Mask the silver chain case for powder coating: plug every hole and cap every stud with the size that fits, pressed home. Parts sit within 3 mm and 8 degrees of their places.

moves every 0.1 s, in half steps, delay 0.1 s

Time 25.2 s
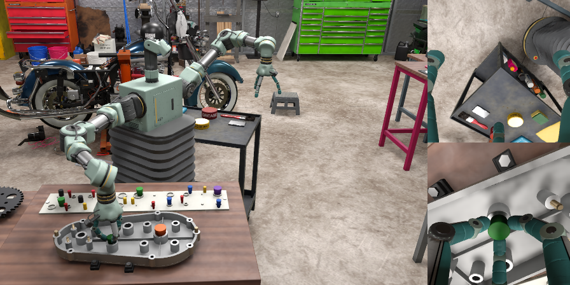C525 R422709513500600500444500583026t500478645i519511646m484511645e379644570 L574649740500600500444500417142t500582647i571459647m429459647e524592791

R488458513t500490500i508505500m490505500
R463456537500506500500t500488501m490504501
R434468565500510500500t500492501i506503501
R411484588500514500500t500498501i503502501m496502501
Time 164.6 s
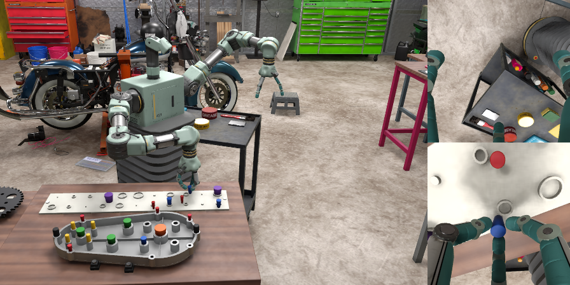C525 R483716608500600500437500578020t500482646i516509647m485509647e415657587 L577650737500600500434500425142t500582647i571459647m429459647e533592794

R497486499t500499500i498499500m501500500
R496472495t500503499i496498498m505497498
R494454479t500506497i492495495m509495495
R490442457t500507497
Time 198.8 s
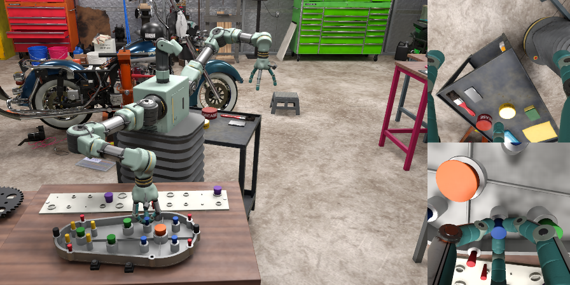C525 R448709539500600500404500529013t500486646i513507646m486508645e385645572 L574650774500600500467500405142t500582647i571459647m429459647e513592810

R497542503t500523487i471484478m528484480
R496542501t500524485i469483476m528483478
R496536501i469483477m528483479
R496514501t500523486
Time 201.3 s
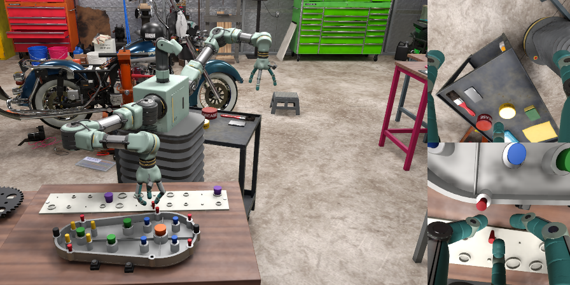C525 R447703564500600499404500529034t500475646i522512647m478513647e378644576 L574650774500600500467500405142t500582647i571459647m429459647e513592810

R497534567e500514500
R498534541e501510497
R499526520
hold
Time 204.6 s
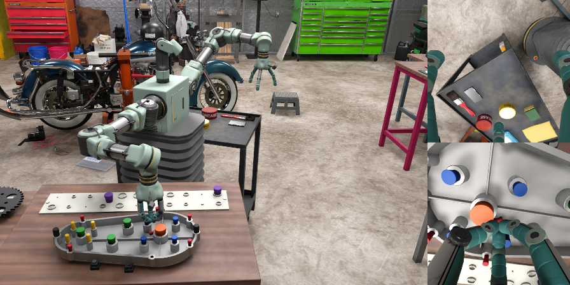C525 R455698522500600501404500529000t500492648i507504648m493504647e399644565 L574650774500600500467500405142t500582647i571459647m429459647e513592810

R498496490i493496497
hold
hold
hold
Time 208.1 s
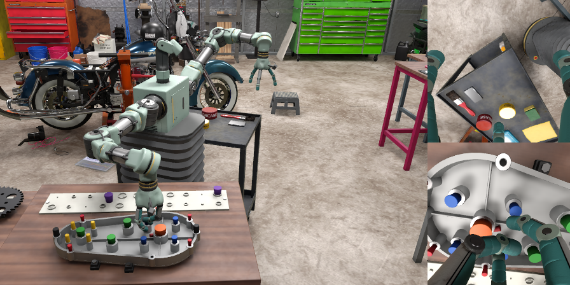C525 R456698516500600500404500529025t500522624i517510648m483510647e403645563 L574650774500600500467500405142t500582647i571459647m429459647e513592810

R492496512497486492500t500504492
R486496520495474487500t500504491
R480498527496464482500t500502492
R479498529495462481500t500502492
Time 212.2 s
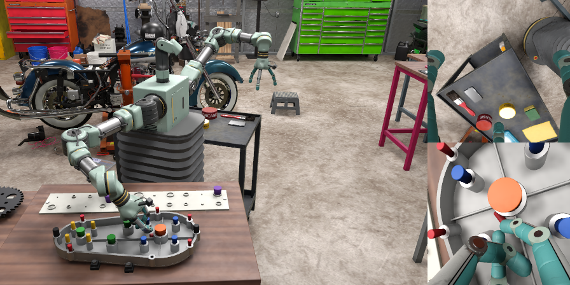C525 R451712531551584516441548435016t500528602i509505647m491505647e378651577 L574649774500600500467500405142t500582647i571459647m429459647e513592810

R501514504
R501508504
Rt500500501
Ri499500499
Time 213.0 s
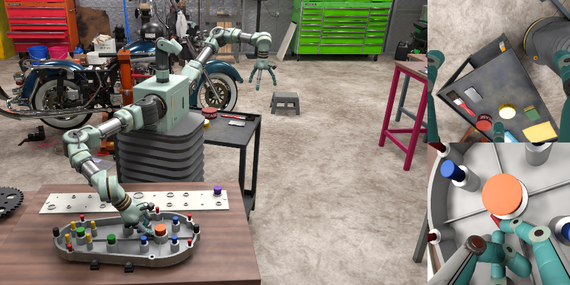C525 R452716531551584516441548436017t500528602i510504646m491504647e378652576 L574650774500600500467500405142t500582647i571459647m429459647e513592810

Ri494503500
R498498501499500503500t500499498i493503500m505502499
R496500501498508511500
R494500500495518521500
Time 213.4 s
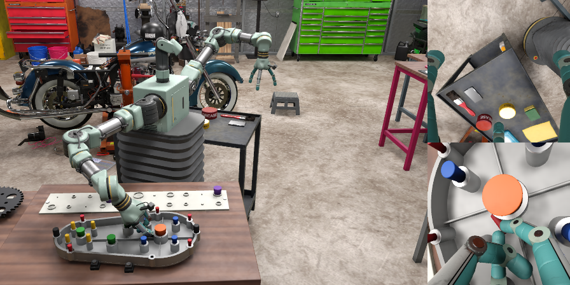C525 R452716531551584515441548435017t500528600i509505648m491505647e379652576 L574650774500600500467500405142t500582647i571459647m429459647e513592810

R492500501494524530500
R489500500493524533500t500500502i498500498m500501500
R489500498495522534500t500501502i499501497
R489500498495522534500t500501502i500503498
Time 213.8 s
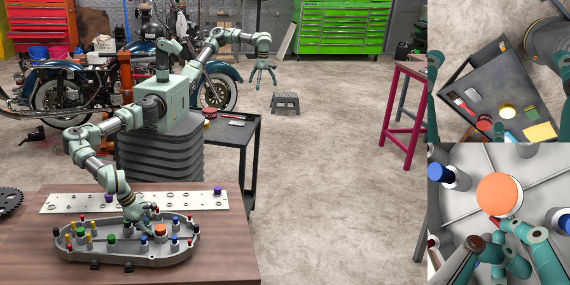C525 R451716531540591508428537441016t500528600i509504648m491505647e379649576 L574650774500600500467500405142t500582647i571459647m429459647e513592810

R491498499497526533500i499504498m502500499
R494498500497530533500t500500498i498504499m503500498
R492496503499532532500t500499498i496503500m504499498
R491496503499530532500e532496482
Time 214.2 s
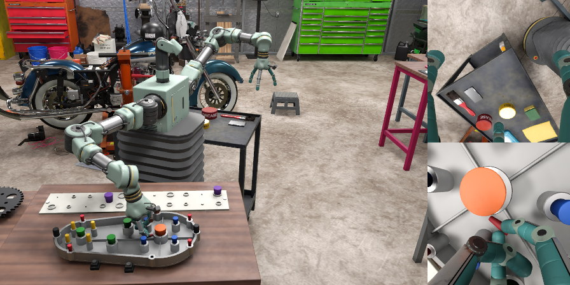C525 R449717530522598502414520453018t500528602i510507646m491505647e382645573 L574650774500600500467500405142t500582647i571459647m429459647e513592810

R491498503501530525500e528502483
R488498502498532518500
R488498502499532513500
R486498503498530511500
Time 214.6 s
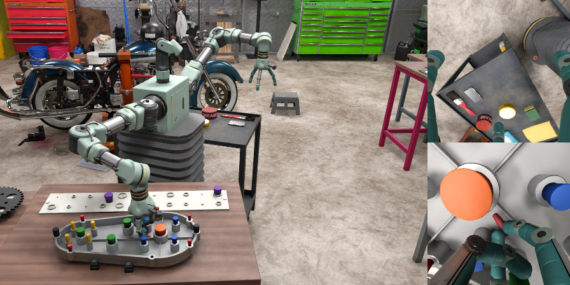C525 R447717531506600499405505470017t500528600i509509647m492504646e387645571 L574650774500600500467500405142t500582647i571459647m429459647e513592810

R487498505500532511500t500501502i500494500m498502502
R487498505498534511500i501490500m496504503
R488498507500536511500i501487500m495505504
R488500507500538511500t500500498i499489498m495507503
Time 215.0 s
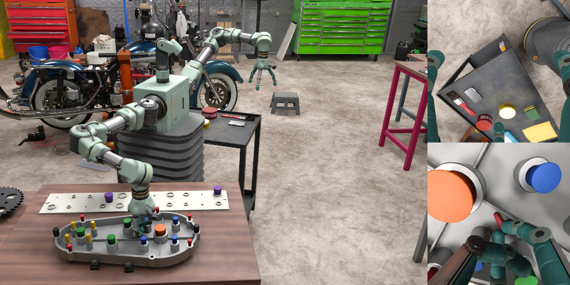C525 R445716531499600498401498489016t500528602i510505647m492503646e388644570 L574650774500600500467500405142t500582647i571459647m429459647e513592810

R488498507500540511500t500499498i498498499m499502501
R486498507500538511500i499506500m502498499
R486498507502534510500i499508501m503496498
R486498507503530509500
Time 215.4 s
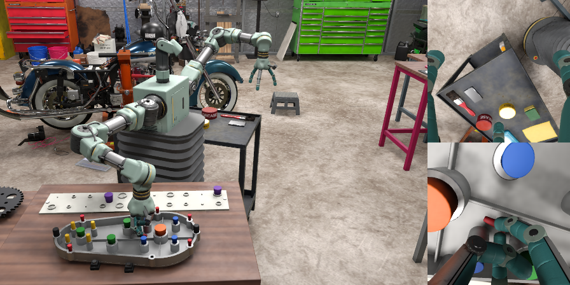C525 R443717532492600499401492512018t500528600i508498646m489508649e389644569 L574650774500600500467500405142t500582647i571459647m429459647e513592810

R491498503503520508500t500500501i500507500m503497497
Ri499508499m505497496
Rt500501501i498508498m506497495
Rt500501502i497504498m506498497
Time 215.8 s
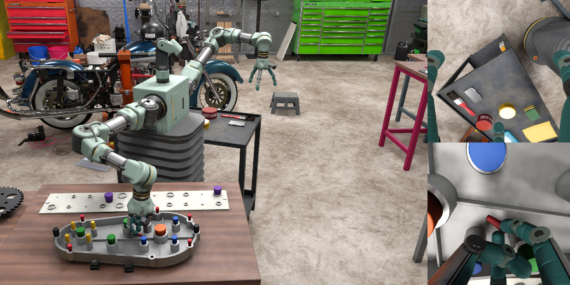C525 R441717532487599502404487526017t500528601i510507647m491504646e391644569 L574650774500600500467500405142t500582647i571459647m429459647e513592810

Ri498498499m502500500
Rt500500499i501495501m498502503
Rt500499497i501494501m496503503
Rt500499498m492505505
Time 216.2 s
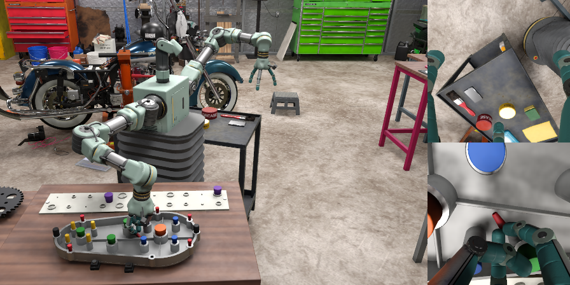C525 R441717532487599502404487526015t500528602i508509646m495502644e391644569 L574650774500600500467500405142t500582647i571459647m429459647e513592810

Ri499496500m490507505
R501498502i499496499m491508505
R503498503i498496499m500501500
R507498502t500501501i499499500m505497498
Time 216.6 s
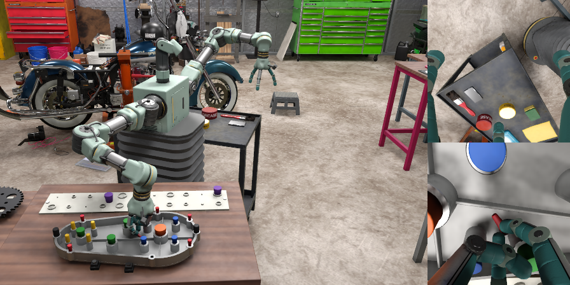C525 R441717532487599502404487526020t500528600i509504647m486509650e391644569 L574650774500600500467500405142t500582647i571459647m429459647e513592810

R507498502t500501502i500501500m506495497
Ri501503500
Ri501504500m504497497
R499496503m502499498
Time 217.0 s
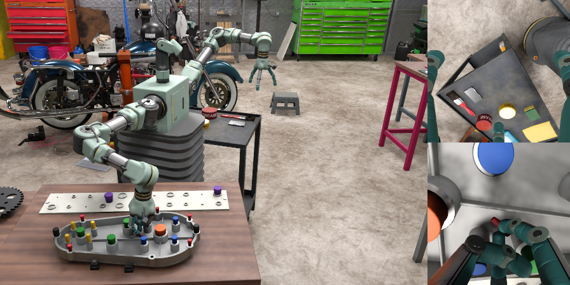C525 R442717532487599502404487526017t500528602i508504646m490506648e392644568 L574650774500600500467500405142t500582647i571459647m429459647e513592810

Rt500499498i500501500m501500499
Ri500499500
hold
hold
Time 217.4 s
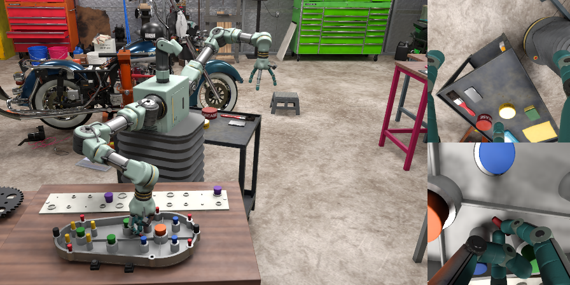C525 R442717532487599502404487526016t500528600i509506647m492505646e392644568 L574650774500600500467500405142t500582647i571459647m429459647e513592810

R499494503
R498492501500502500500t500500501
R496488501500508500500
R492486501502516499500t500501502
R487488500503522501500
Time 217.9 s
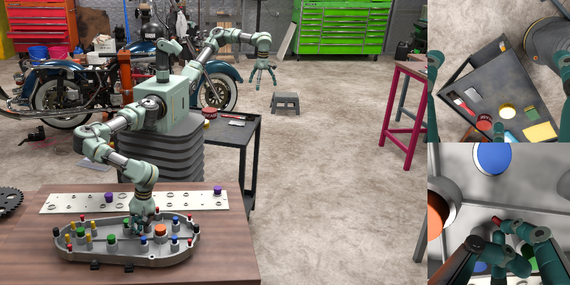C525 R442716532487599503405487528016t500528601i509506647m492505646e392644568 L574650774500600500467500405142t500582647i571459647m429459647e513592810

R487492499503524501500e499510498
R489496500503516501500t500500498e502510499
Re502506499
R496498501500502500500t500499498
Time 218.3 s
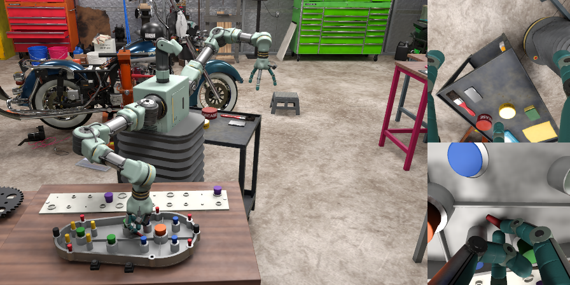C525 R441715532487599506409486539016t500528601i509506647m492505646e391645568 L574650774500600500467500405142t500582647i571459647m429459647e513592810

R499496503
hold
Rt500500501i507504500m492505501
hold
Rt500501502
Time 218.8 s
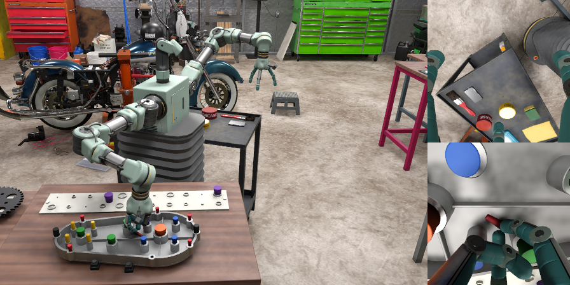C525 R440715532487599506409486539017t500528600i510506646m491506646e391645569 L574650774500600500467500405142t500582647i571459647m429459647e513592810

hold
hold
Rt500499498i501500500
hold
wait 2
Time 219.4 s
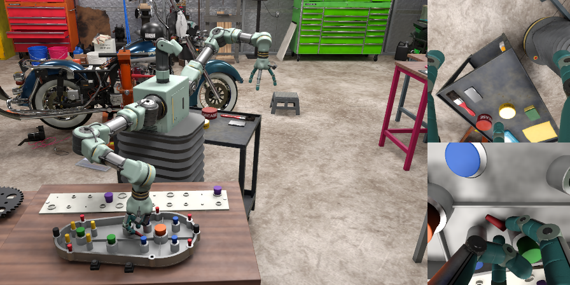C525 R440715532487599506409486539027t500527600i516509647m484510647e391645569 L574650774500600500467500405142t500582647i571459647m429459647e513592810

hold
R500502504505502507500
R500508506509502514500t500500499
R500514506509502514500
R499516503
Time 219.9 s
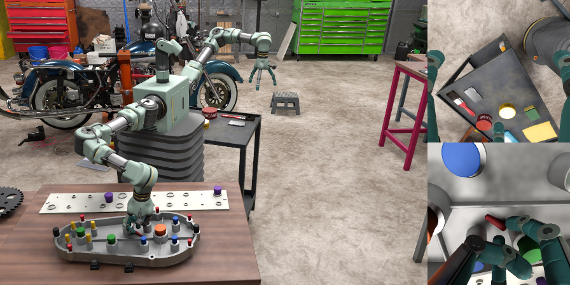C525 R440716533483598509410480539027t500527599i516509647m484510647e393645567 L573650774500600500467500405142t500582647i571459647m429459647e513592810

R499514503t500500501
R497510503501500502500t500500502
R497504503t500501503
hold
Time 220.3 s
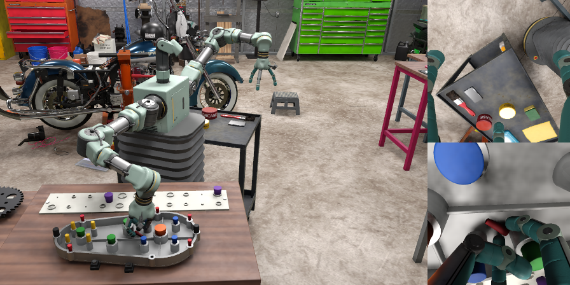C525 R440719533480597511411477539027t500528600i516509647m484510647e396645566 L574650774500600500467500405142t500582647i571459647m429459647e513592810

hold
Rt500500501
Rt500500499
Ri498499500m502499500
hold
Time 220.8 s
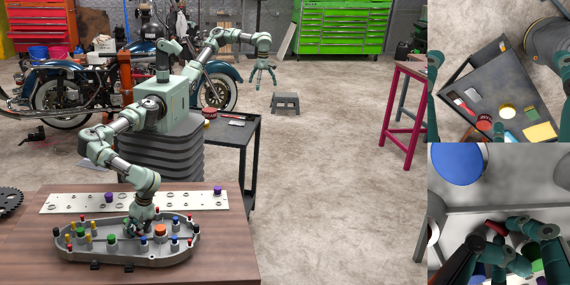C525 R440719533480597511411477539028t500528601i516509647m484509647e396646566 L574650774500600500467500405142t500582647i571459647m429459647e513592810

Rt500500501
Ri498499500m502499500
Rm502499500
Ri498499500
Rt500500499m502499500
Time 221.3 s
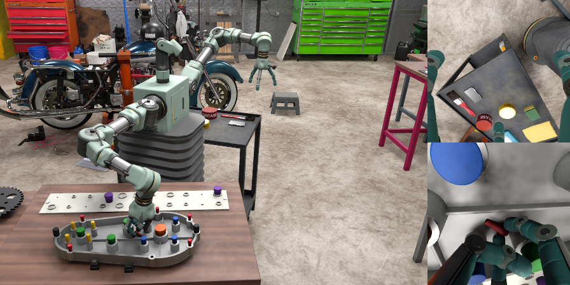C525 R440719533480597511411477539024t500528602i514508647m486508647e396646566 L574650774500600500467500405142t500582647i571459647m429459647e513592810

Ri498499500
Rm502499500
Rt500500501m501498500
Ri498499500
hold
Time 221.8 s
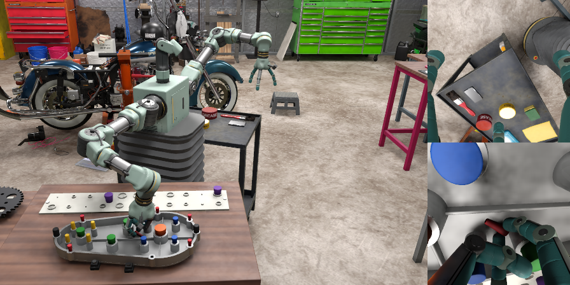C525 R440719533480597511411477539023t500529601i513507647m487507648e396646566 L574650774500600500467500405142t500582647i571459647m429459647e513592810

Rt500499500
Rm502499500
hold
R499496503
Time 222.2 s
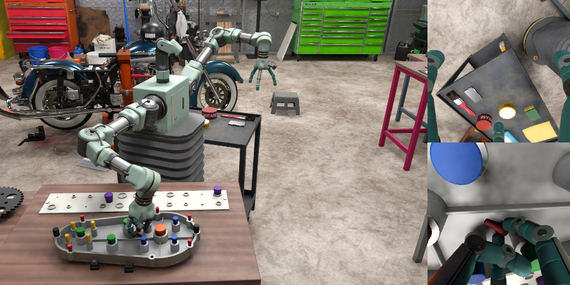C525 R440719533480597511411477539022t500528602i513507647m487507648e396646566 L574650774500600500467500405142t500582647i571459647m429459647e513592810

R499492503
R498488501
R498482501
R498478501t500501500
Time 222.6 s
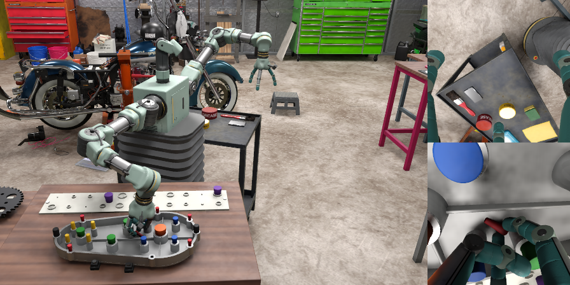C525 R440718533480597511411477539022t500528602i513507648m487507648e396645566 L574650774500600500467500405142t500582647i571459647m429459647e513592810

R499474503t500500498
R499472503t500500499
R499470503t500500499
R499478503
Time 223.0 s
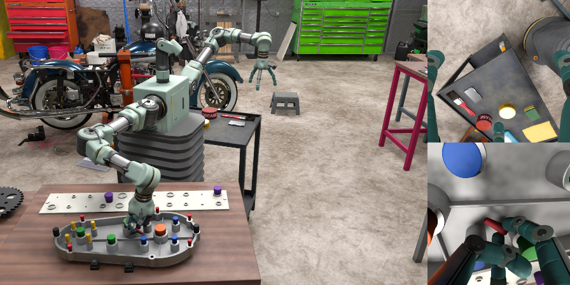C525 R440714533480597511411477539022t500528601i513507648m487507648e395645566 L574650774500600500467500405142t500582647i571459647m429459647e513592810

Rt500500501
hold
hold
hold
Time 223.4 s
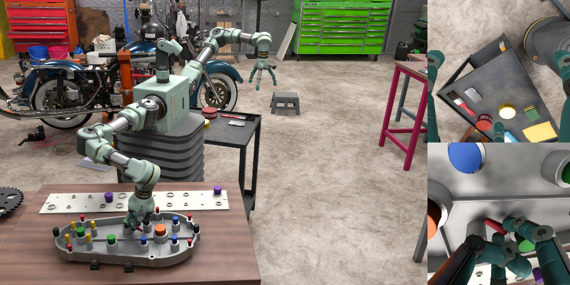C525 R441712533480597511411477539022t500528602i513507648m487507648e395644567 L574650774500600500467500405142t500582647i571459647m429459647e513592810

R499484503
R499468503
R499448503
R496438506
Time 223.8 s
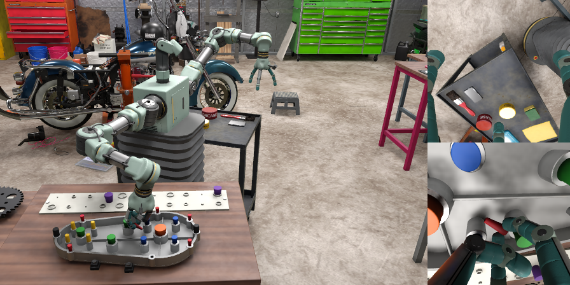C525 R441709533480597511411477539022t500528602i513507648m487506648e395644567 L574650774500600500467500405142t500582647i571459647m429459647e513592810

R487440528500496500500
R475450554500492500500
R464470582498488501500e441492530
R456488599498488501500
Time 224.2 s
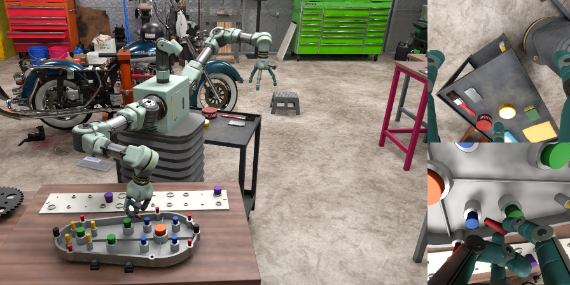C525 R438700538480597510410477537022t500528602i513507648m487506648e391642568 L574650774500600500467500405142t500582647i571459647m429459647e513592810

R452508607500488500500
R454524607500488500500
R458544599500488500500
R464560586500488500500
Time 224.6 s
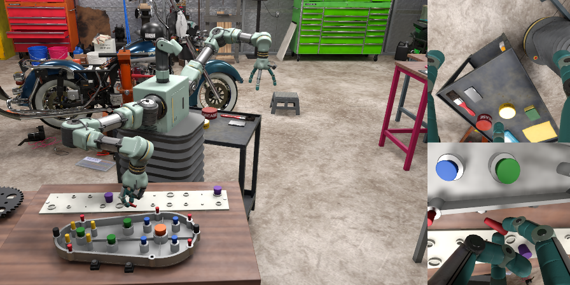C525 R431702556479597507407477530022t500528602i513507648m487506648e379641576 L573650774500600500467500405142t500582647i571459647m429459647e513592810

R475572560e470524522
R485574533e488530507
R494568513
R497554503
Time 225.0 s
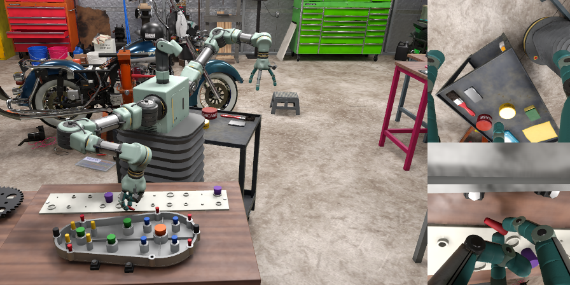C525 R427714565478597506406477526022t500528602i513507648m487506648e373645581 L574650774500600500467500405142t500582647i571459647m429459647e513593810

R498544501
R499532503
R499520503
R499512503
